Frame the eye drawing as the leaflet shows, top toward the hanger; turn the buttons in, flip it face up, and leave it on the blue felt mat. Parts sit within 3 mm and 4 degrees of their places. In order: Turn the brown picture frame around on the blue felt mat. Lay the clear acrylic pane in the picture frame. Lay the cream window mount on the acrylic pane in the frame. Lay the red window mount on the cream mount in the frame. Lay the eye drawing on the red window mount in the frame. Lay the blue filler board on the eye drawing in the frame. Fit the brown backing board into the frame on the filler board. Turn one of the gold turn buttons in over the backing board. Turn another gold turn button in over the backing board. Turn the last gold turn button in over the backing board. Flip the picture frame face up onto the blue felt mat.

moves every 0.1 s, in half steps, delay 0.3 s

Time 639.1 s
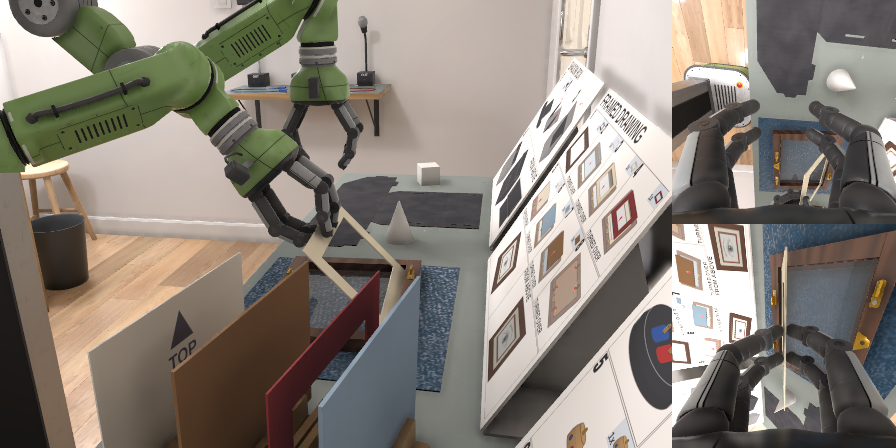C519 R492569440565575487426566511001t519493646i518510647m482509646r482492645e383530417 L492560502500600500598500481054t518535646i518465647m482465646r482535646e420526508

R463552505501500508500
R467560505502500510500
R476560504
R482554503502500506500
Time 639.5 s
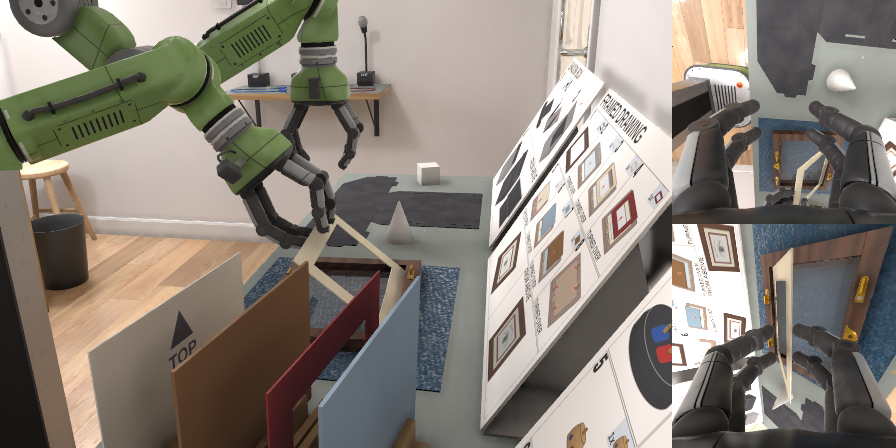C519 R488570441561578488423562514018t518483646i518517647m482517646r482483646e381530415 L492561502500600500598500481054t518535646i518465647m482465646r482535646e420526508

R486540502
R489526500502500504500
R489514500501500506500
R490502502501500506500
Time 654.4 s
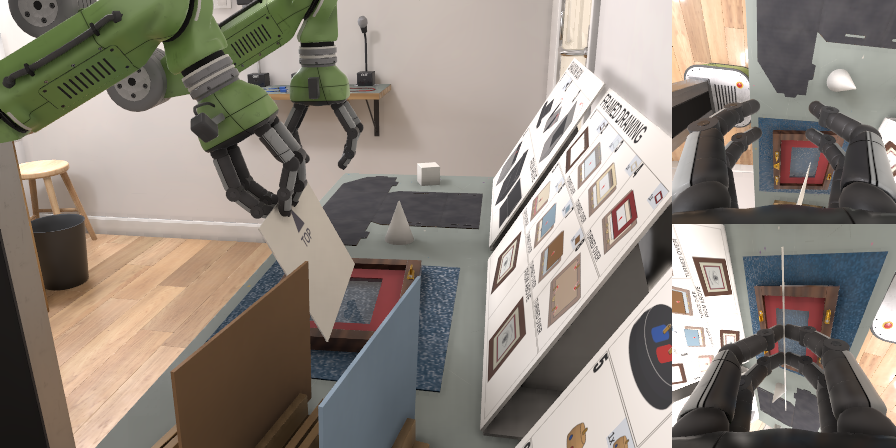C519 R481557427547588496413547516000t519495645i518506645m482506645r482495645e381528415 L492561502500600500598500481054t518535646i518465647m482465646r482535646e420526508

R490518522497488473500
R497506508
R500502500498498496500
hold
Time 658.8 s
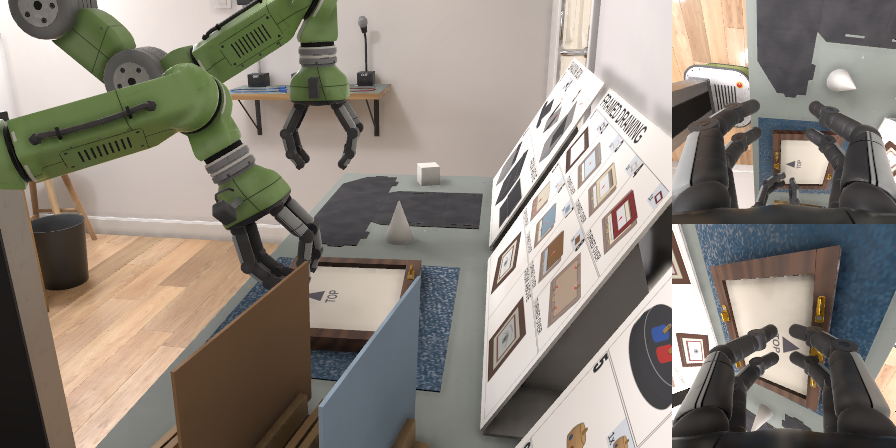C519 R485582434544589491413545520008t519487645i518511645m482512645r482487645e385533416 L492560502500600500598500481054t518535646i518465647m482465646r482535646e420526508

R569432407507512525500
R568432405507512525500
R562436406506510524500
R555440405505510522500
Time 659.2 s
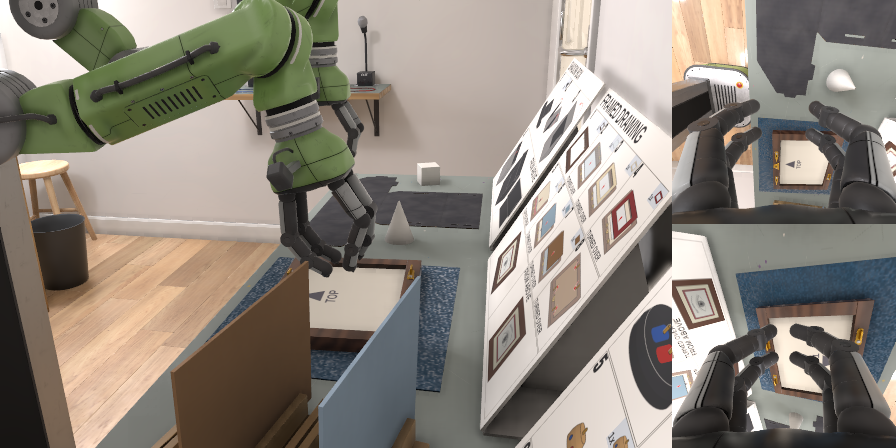C519 R500568414525597494408525529014t519485646i518515646m482514646r482485647e409524415 L492561502500600500598500481054t518535646i518465647m482465646r482535646e420526508

R539450403506508519500
R521460402505506515500
R500474400502504510500
R484484398501504506500
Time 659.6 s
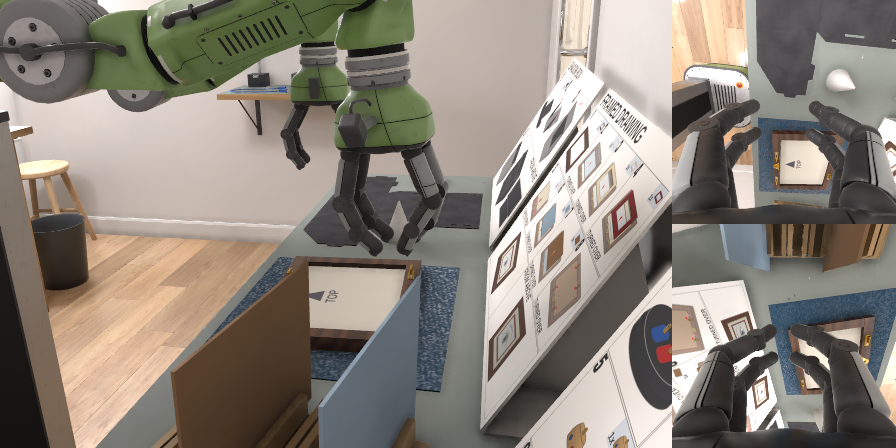C519 R512556397508600498407509536014t519485646i518515647m482514646r482485647e434506406 L492561502500600500598500481054t518535646i518465647m482465646r482535646e420526508

R466496397
R457504395
R450510395
R453506402
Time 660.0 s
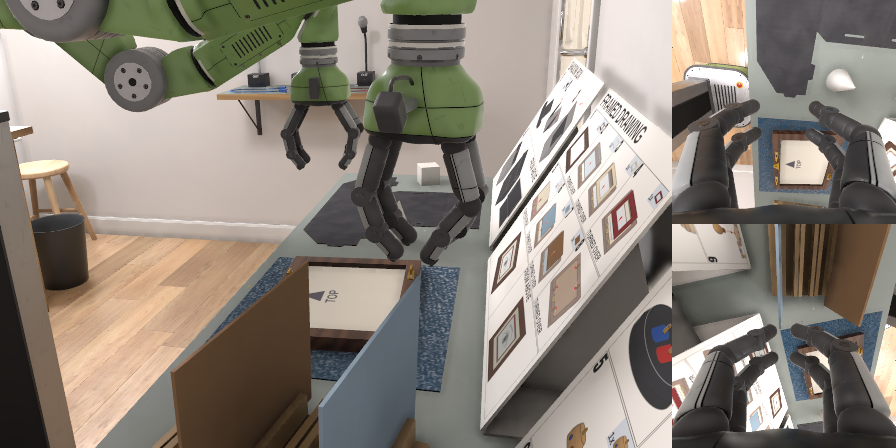C519 R515550375497600501408497540014t519485646i518515647m482514646r482485647e443494394 L492561502500600500598500481054t518535646i518465647m482465646r482535646e420526508

R469504439
hold
hold
hold
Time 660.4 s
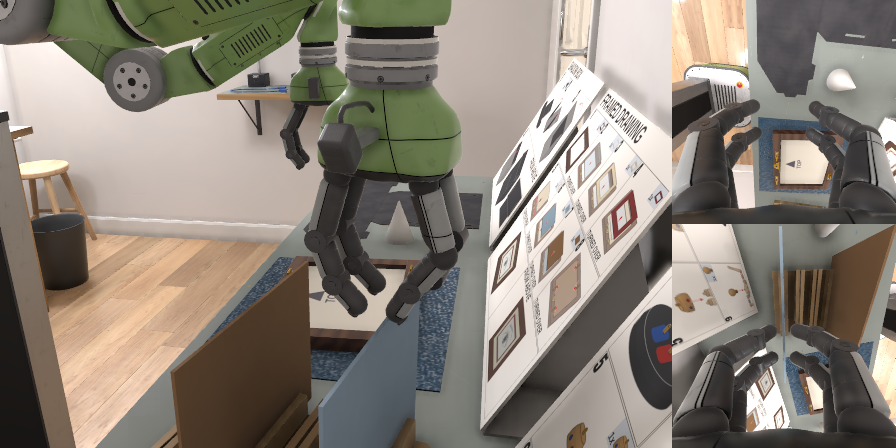C519 R506551353497600502409496541014t519485646i518515647m482514646r482485647e438494384 L492560502500600500598500481054t518535646i518465647m482465646r482535646e420526508

hold
hold
hold
R496496502
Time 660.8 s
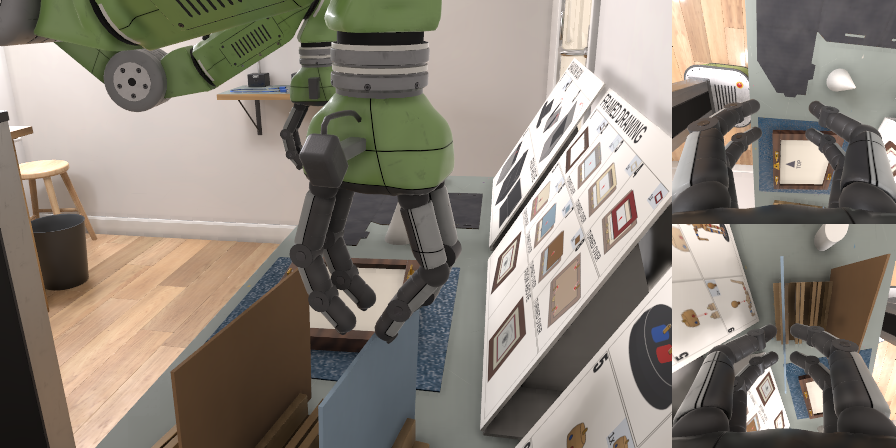C519 R504551347497600501409496541014t519485646i518515647m482514646r482485647e438494382 L492561502500600500598500481054t518535646i518465647m482465646r482535646e420526508

hold
hold
hold
R498522501
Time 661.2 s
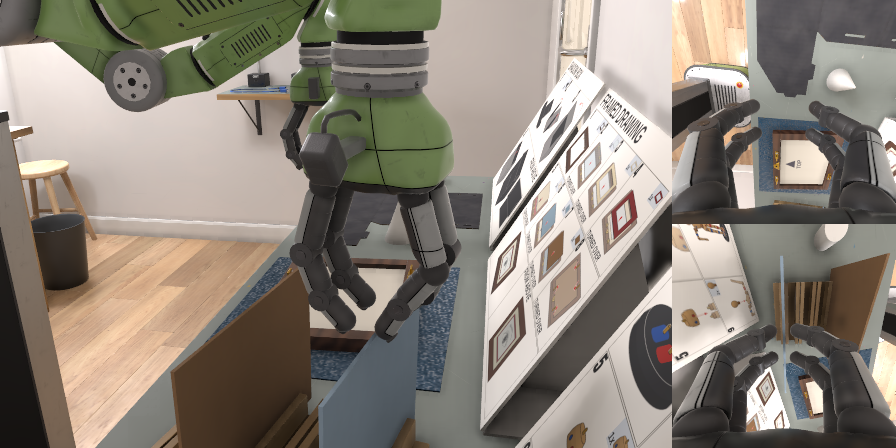C519 R504551347497600501409496541014t519485646i518515647m482514646r482485647e438494383 L492560501500600500598500481054t518535646i518465647m482465646r482535646e420526508

R496542502t500502500i500497500m500499501r500503500
R496536502t500505500i500494500m500496501r500506500
R498516501
Rt500505500i500494500m500494500r500506500
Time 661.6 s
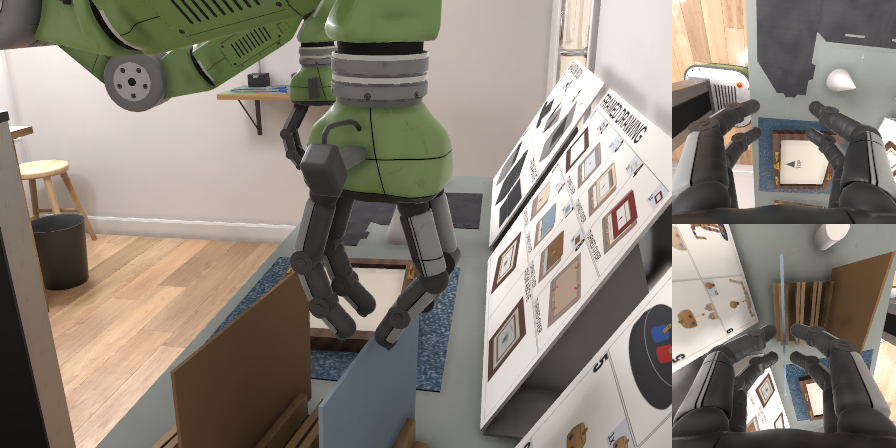C519 R504553348497600501409496541014t519485646i518515647m482514646r482485647e438495383 L492560502500600500598500481054t518535646i518465647m482465646r482535646e420526508

R497500503t500505500i500494499m500494499r500506499
Rt500505500i500494499m500494499r500506499
R496496502t500501500i500498499m500498499r500502499
R498476501t500511493i500481490m500482490r500518490
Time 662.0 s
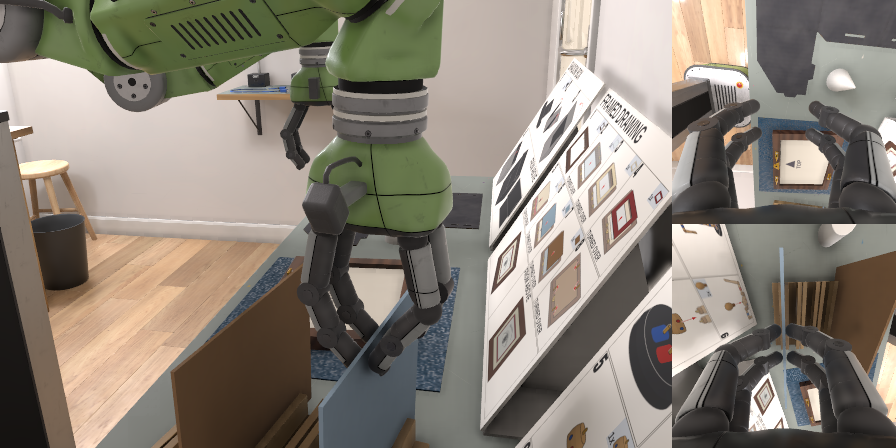C519 R504558348497600501409496541002t519491646i518509647m482510647r482491647e437497383 L492561501500600500598500481054t518535646i518465647m482465646r482535646e420526508

R501456502t500523486i500465477m500466478r500534478
R507450517t500530479i500457466m500458467r500542466
R514458538m500459468r500541467
R528472571m500460469r500541468
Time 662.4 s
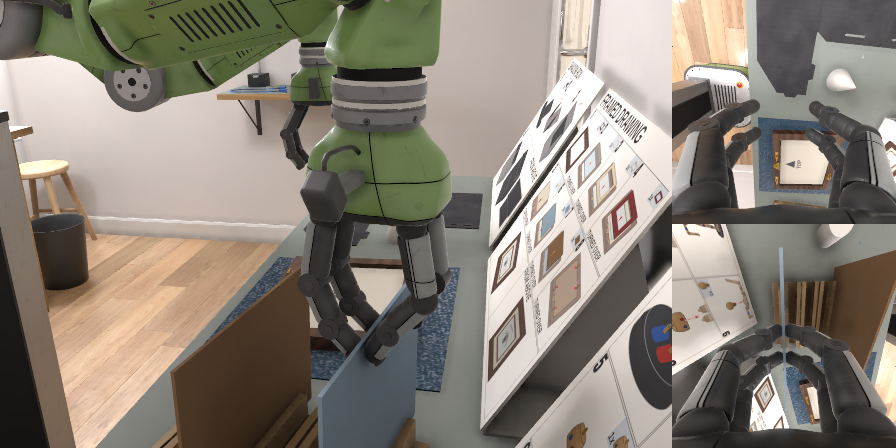C519 R504555348497600501409497541000t519493646i518507646m482507646r482493646e437497383 L492561501500600500598500481054t518535646i518465647m482465646r482535646e420526508

R542484597i500459468
R548490612t500528481
R549492614
R547492613
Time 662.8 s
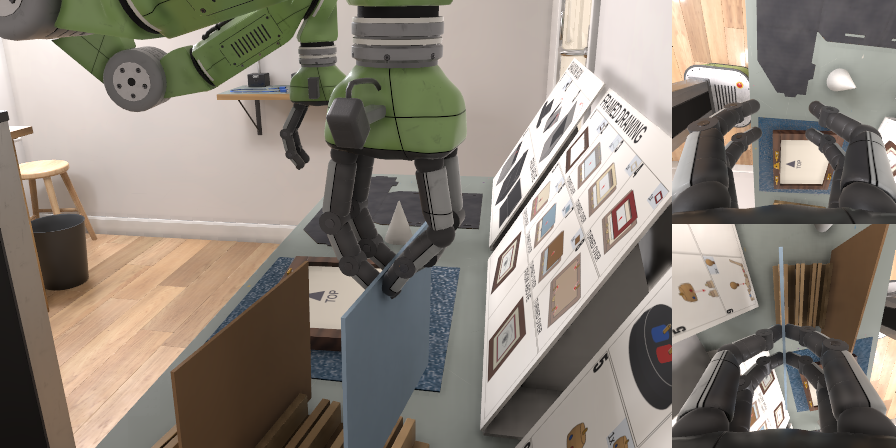C519 R509548358497600501409497541000t519494645i518506646m482506645r482494645e439493386 L492560501500600500598500481054t518535646i518465647m482465646r482535646e420526508

R541494611501500497500
R521498604500496489500
R496506596498492481500
R465516580495488474500
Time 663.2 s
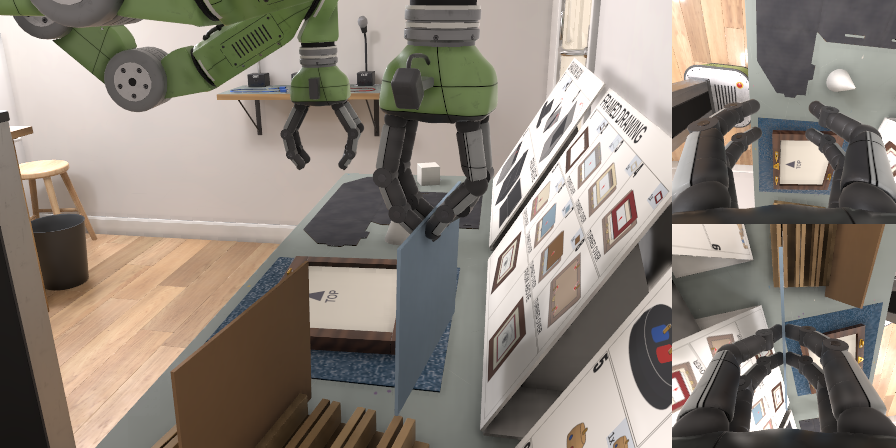C519 R520546383496600501409496541000t519494645i518506646m482506645r482494645e446491397 L492561502500600500598500481054t518535646i518465647m482465646r482535646e420526508

R442522568495484467500
R426528565494482461500
R417532566493480457500
R415534570491480458500
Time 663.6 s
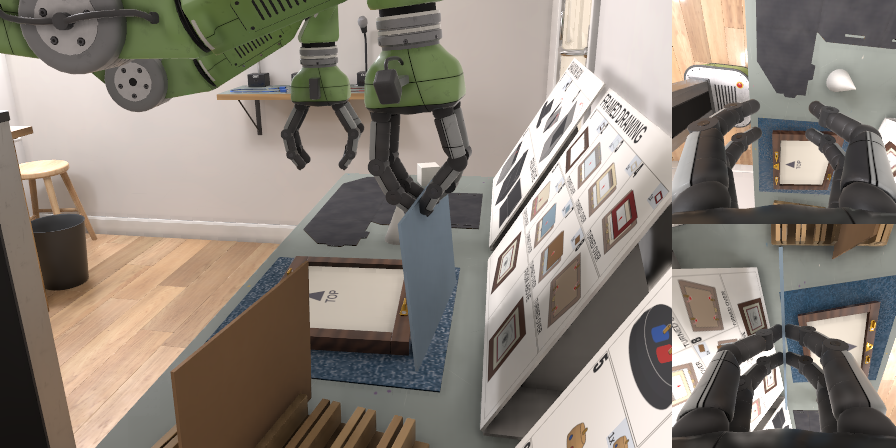C519 R518549402512599498407512534000t519494645i518506646m482506645r482494645e438502408 L492561502500600500598500481054t518535646i518465647m482465646r482535646e420526508

R416534569491480458500
R416536569492478456500
R416536569492478456500
R416534569492480456500
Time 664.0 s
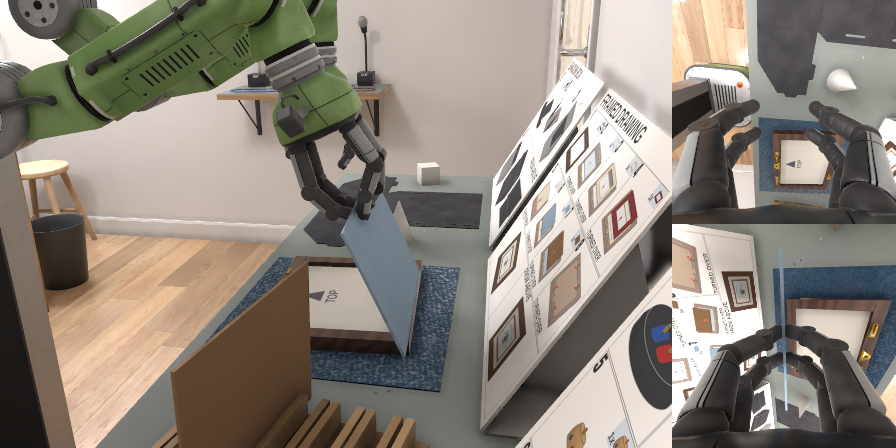C519 R502555417542591496411542519000t519494645i518506646m482506645r482494645e407524415 L492560502500600500598500481054t518535646i518465647m482465646r482535646e420526508

R417534566492480456500
R440524548496484467500
R472512521
hold
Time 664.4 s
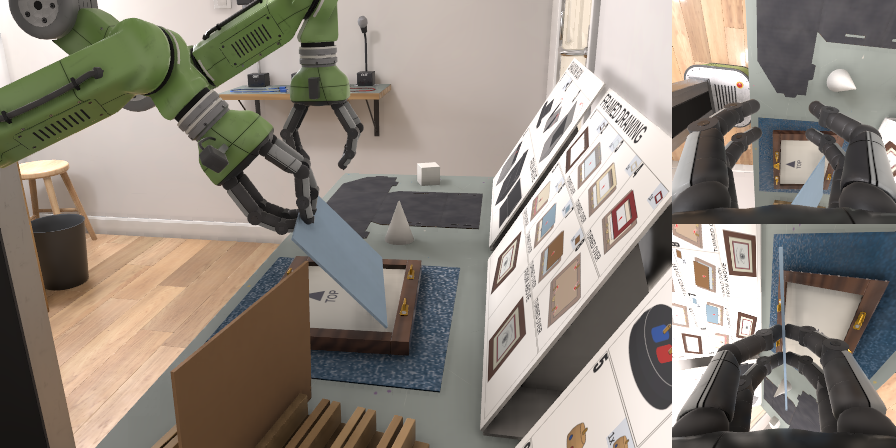C519 R487561430566575498425566505000t519494645i518506646m482506645r482494645e373534413 L492561502500600500598500481054t518535646i518465647m482465646r482535646e420526508

hold
hold
hold
hold
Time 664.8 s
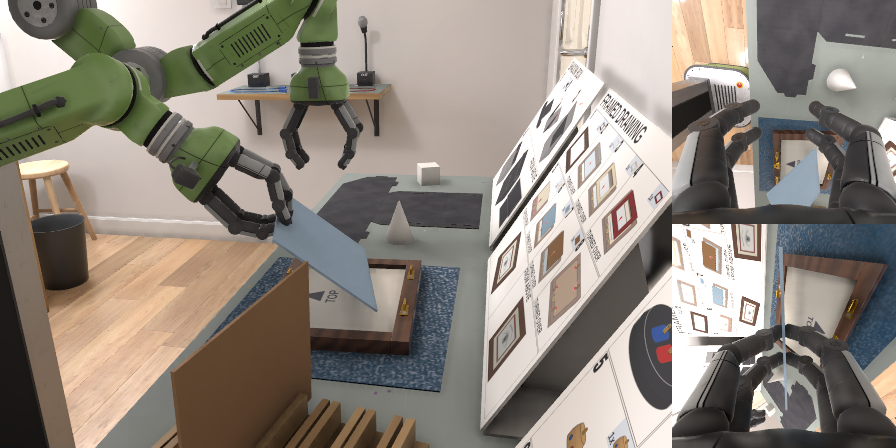C519 R479563436576564501436576499000t519494645i518506646m482506645r482494645e361534407 L492560502500600500598500481054t518535646i518465647m482465646r482535646e420526508

R497500497
hold
hold
hold
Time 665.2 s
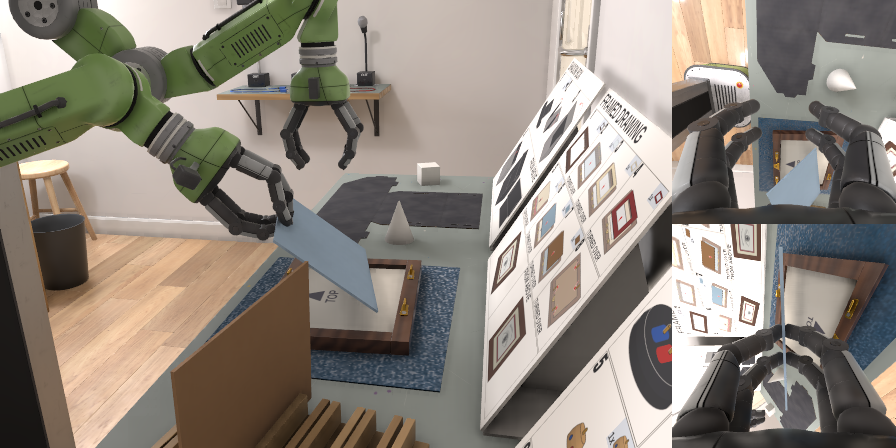C519 R480564436576565502435576499000t519494645i518506646m482506645r482494645e361534407 L492561502500600500598500481054t518535646i518465647m482465646r482535646e420526508

R503512501499500498500
R504526500499502498500
R506530499
R509522501
R518512507500512500500
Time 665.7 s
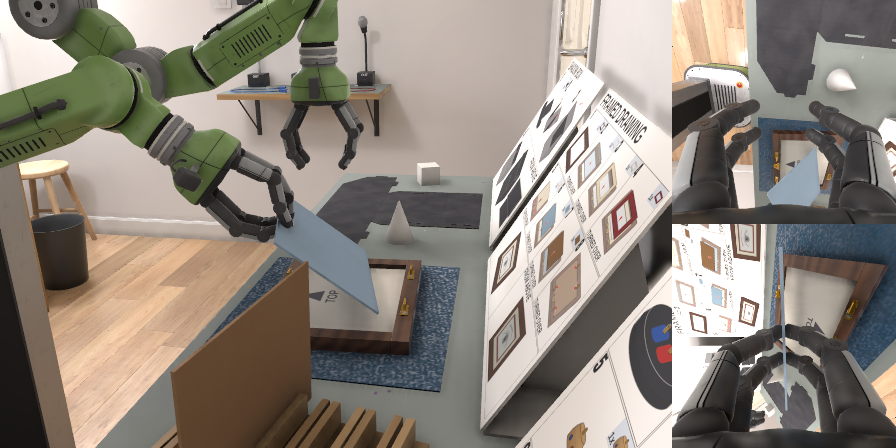C519 R480564436576565502436576499000t519494645i518506646m482506645r482494645e361534407 L492561502500600500598500481054t518535646i518465647m482465646r482535646e420526508

R525504518500522500500t500522487i500466477m500468479r500532479
R526498524500526500500t500508496i500487494m500488494r500512494
R524496520500524500500t500499500i500501500m500500501r500500501
R521492513500516504500t500499500m500501500r500499500
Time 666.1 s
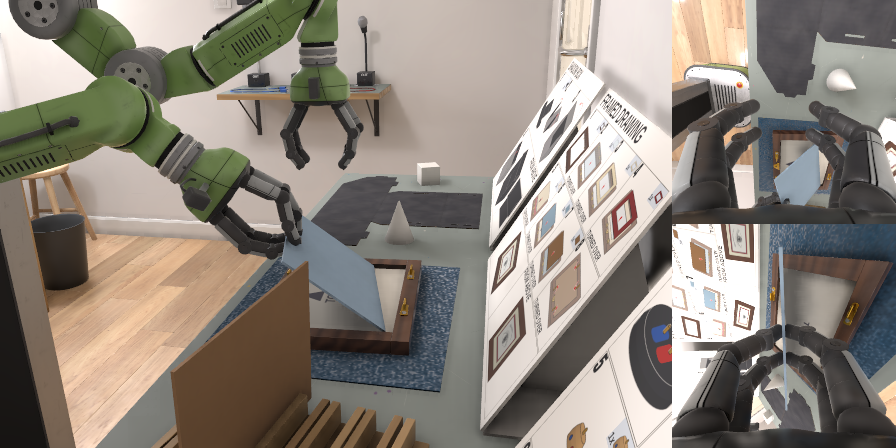C519 R483570436577564498436577501000t519494645i518506646m482506645r482494645e364535408 L492560502500600500598500481054t518535646i518465647m482465646r482535646e420526508

R518486505503508512500t500499500i500501500m500501500r500499500
R522478499505502522500t500498499i500501499m500502499r500499499
R524472494505500526500t500494499i500506499m500505499r500494499
R512476497503498518500t500492501i500509500m500508500r500491500
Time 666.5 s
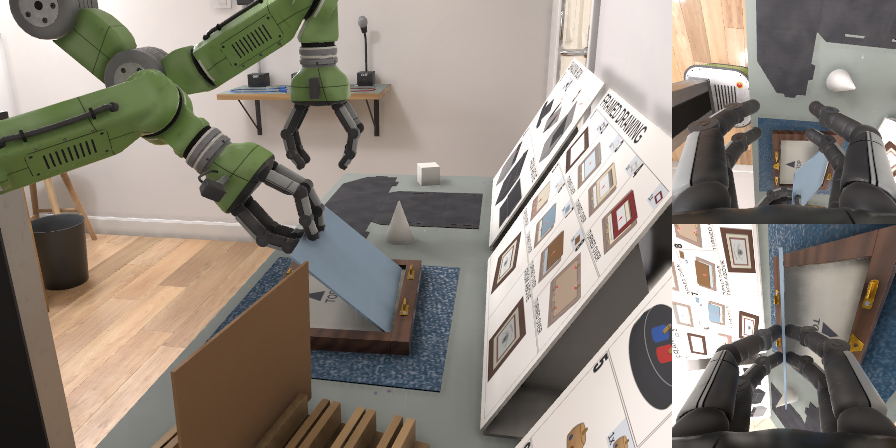C519 R488570440575565486436576512001t519492646i518508647m482508647r482492647e374536412 L492561502500600500598500481054t518535646i518465647m482465646r482535646e420526508

R492490501501498508500t500494501
R474514505501498506500t500497501i500504501m500504501r500496501
R465536504501500508500
R465554504501500508500
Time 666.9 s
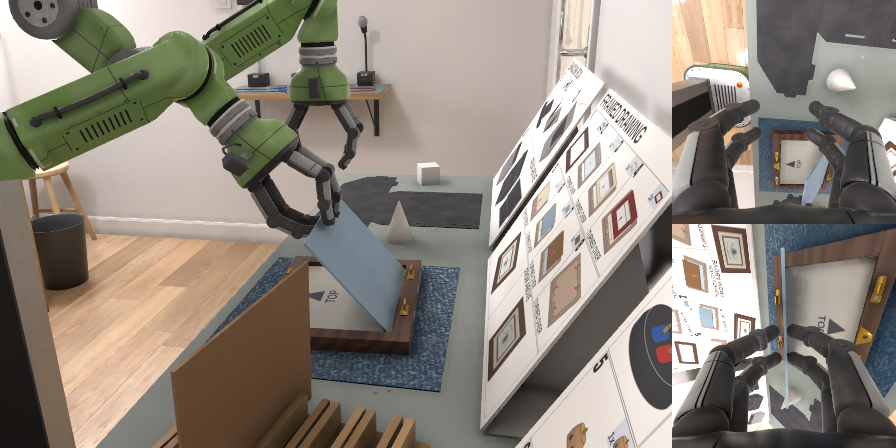C519 R492566440564576488426565515011t519486645i518513646m482513646r482487646e384535417 L492561502500600500598500481054t518535646i518465647m482465646r482535646e420526508

R467562505501500508500
R474564505501500508500
R480560504502500506500
R487546501502500504500
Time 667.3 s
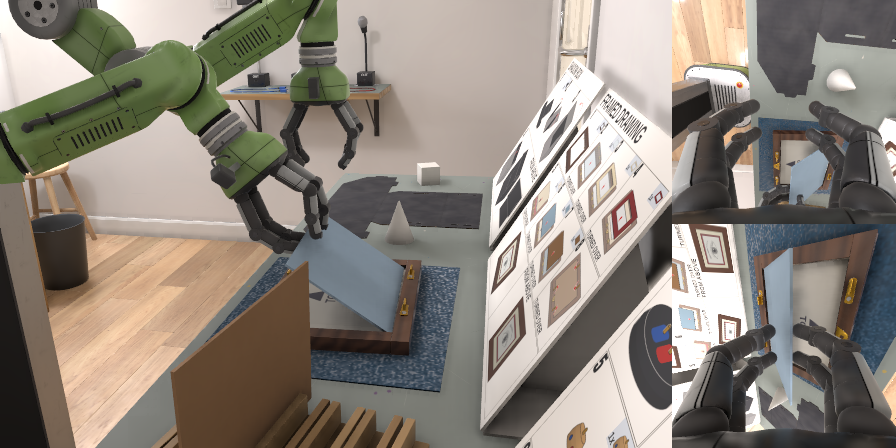C519 R487571441560579488422561515018t519484646i518517647m482517647r482483647e380535415 L492560502500600500598500481054t518535646i518465647m482465646r482535646e420526508

R491528499502500504500
R491512499502500504500
R490502502501500506500
R488500503501500508500
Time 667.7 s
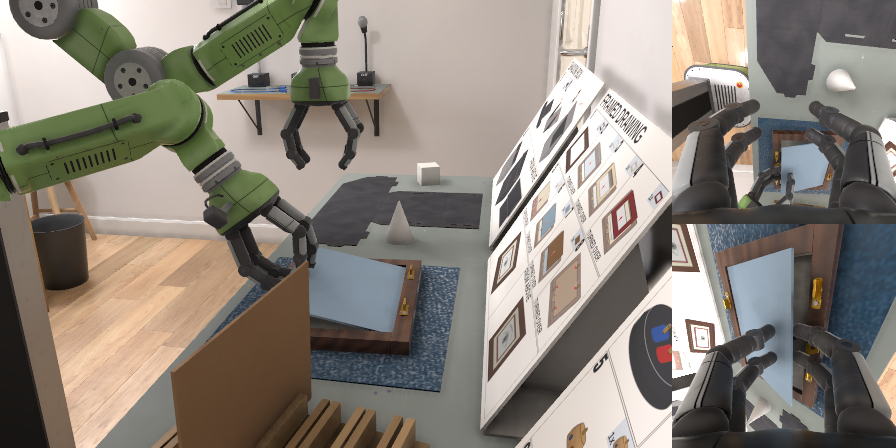C519 R482584442556582489419557515018t519483646i518517647m482517647r482483647e378537414 L492561502500600500598500481054t518535646i518465647m482465646r482535646e420526508

R488498503501500508500
Rm500502501
hold
R497500499m500501500
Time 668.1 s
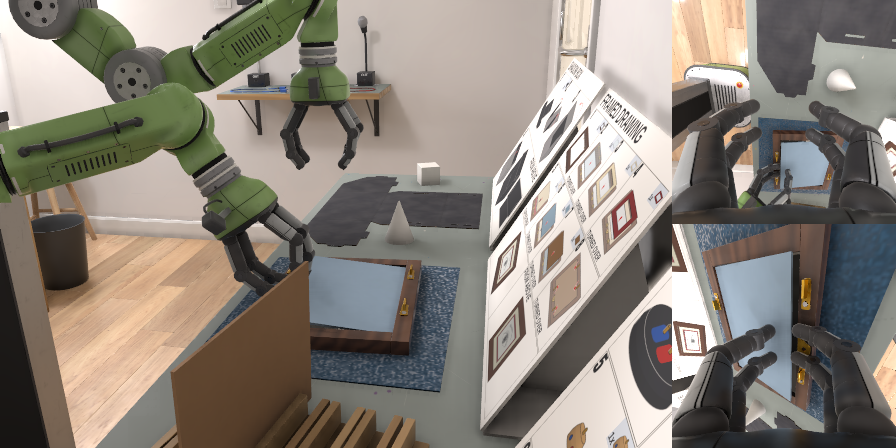C519 R480587442552585490417553516018t519483646i518517647m482515646r482483647e378536414 L492561502500600500598500481054t518535646i518465647m482465646r482535646e420526508

hold
Rm500502500
hold
R506480478503502507500t500501500i500497499m500498500r500503499
R522448440506508519500t500506498i500489496m500491497r500510496
R533424416508512529500t500512496i500482493m500482493r500518493
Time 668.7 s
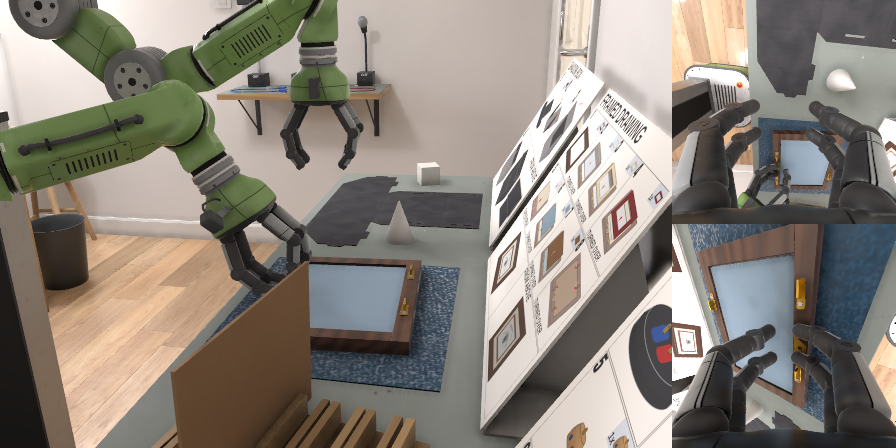C519 R479587442551586490416551516018t519483646i518517647m482516646r482483647e378536414 L492561502500600500598500481054t518535646i518465647m482465646r482535646e420526508

R537418408510512533500t500514494i500480491m500480491r500520491
R536418406510514533500t500496502i500507503m500507503r500493503
R536418406510514533500m500509504
R534420407509512531500
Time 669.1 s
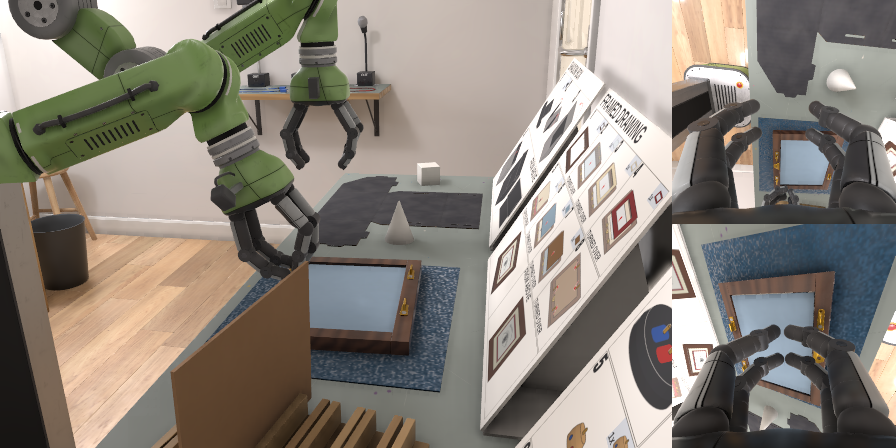C519 R484576429536593492410537523000t519491644i518505642m482506643r482494643e385534416 L492561502500600500598500481054t518535646i518465647m482465646r482535646e420526508

R529424405506512530500
R517434403506512528500
R506446402505510522500
R492464401505506515500
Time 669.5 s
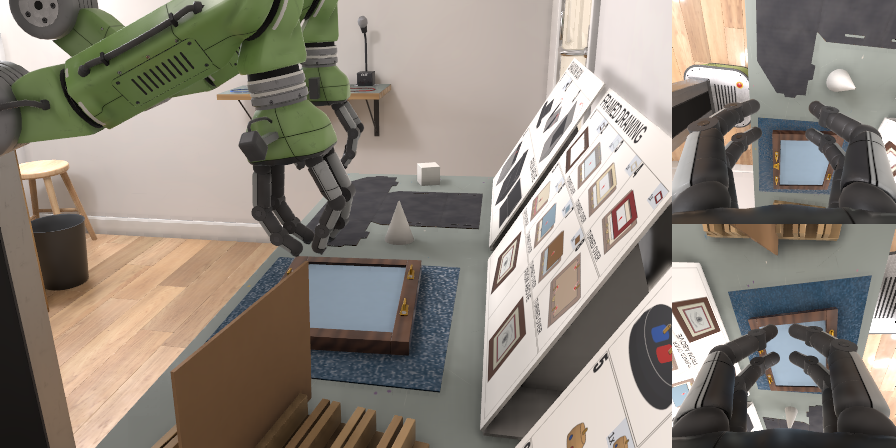C519 R491560409514599497407514534012t519486646i518514646m482514646r482486646e406524414 L492561502500600500598500481054t518535646i518465647m482465646r482535646e420526508

R481478399502504510500
R469490398501502506500
R458500398
R454506398
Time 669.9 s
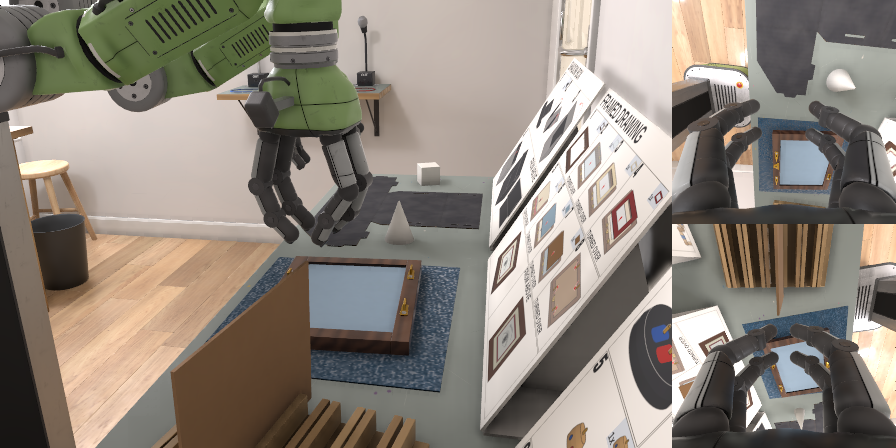C519 R491550388499600501408499539013t519485647i518515646m482515647r482485646e419510405 L492561502500600500598500481054t518535646i518465647m482465646r482535646e420526508

R452508399
R462506423
R482504462
hold
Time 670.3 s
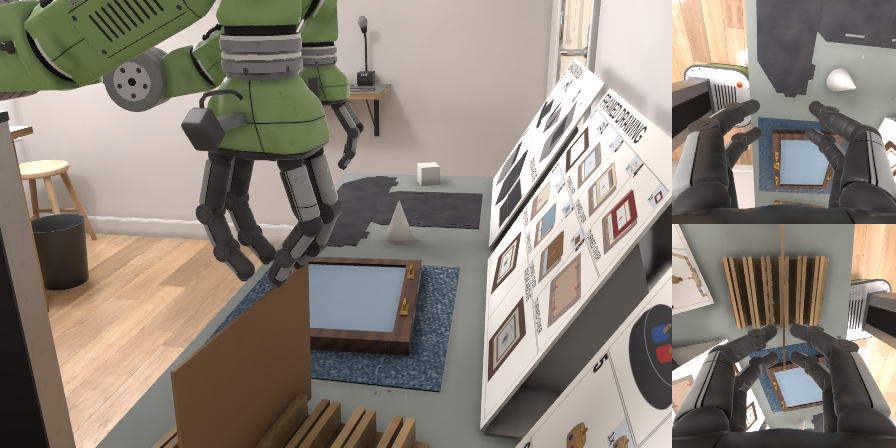C519 R484550369497600502408497540013t519485647i518515646m482515647r482485646e417507397 L492561502500600500598500481054t518535646i518465647m482465646r482535646e420526508

hold
hold
hold
hold
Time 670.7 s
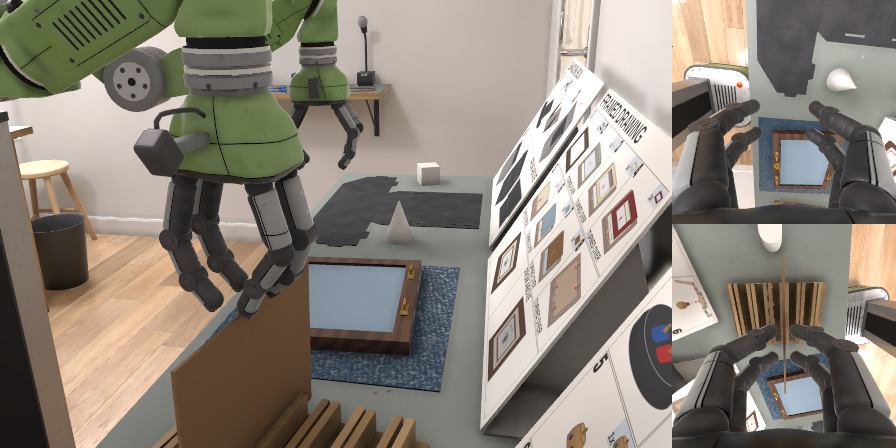C519 R479551358497600502408497540013t519485647i518515646m482515647r482485646e415508393 L492561501500600500598500481054t518535646i518465647m482465646r482535646e420526508

R499498503
hold
hold
hold
